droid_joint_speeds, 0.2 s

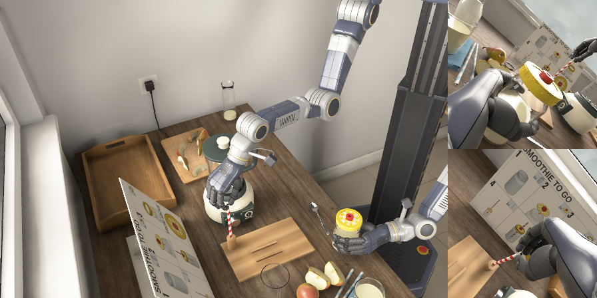R joints 2 45 13 55 -10 -62 2, 681 -291 213, 1 0 -100, 97 -25 0, 7, tips 16 38 121, 21 59 123, 4 61 124, -12 64 122, -28 66 109. L joints 9 12 -33 32 148 -49 -72, 475 -27 63, 12 -98 -17, -99 -11 -7, 56, tips 19 -11 124, 20 -83 124, 4 -82 125, -13 -85 122, -29 -91 109. Torso joints 718. Base. Camera 1275 222 1067, -58 -50 -64, -60 80 -7

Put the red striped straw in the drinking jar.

[0.00, -0.01, 0.00, -0.07, 0.01, 0.07, -0.01, 0.88, -0.001, -0.021, 0.011, 0.000, 0.008, 0.006, 0.000, 0.000, 0.000, 0.000, 0.000, 0.000, 0.000, 0.000, 0.000, 0.00, 0.00, 0.00, 0.00, 0.00, 0.00, 0.00, 0.57, 0.000, 0.000, 0.000, 0.000, 0.000, 0.000, 0.000, 0.000, 0.000, 0.000, 0.000, 0.000, 0.008, 0.001, 0.001, 0.000, 0.000, 0.000, 0.00]
